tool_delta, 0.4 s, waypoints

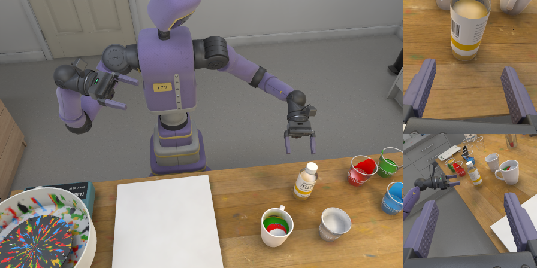R -197 523 619, 95 10 -29, -31 26 -92, 68. L 307 779 635, -3 40 -92, -100 0 3, 68. Camera 882, -1 74 67, 100 1 0

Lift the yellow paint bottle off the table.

R484499532472482566500 L495497548500508500500
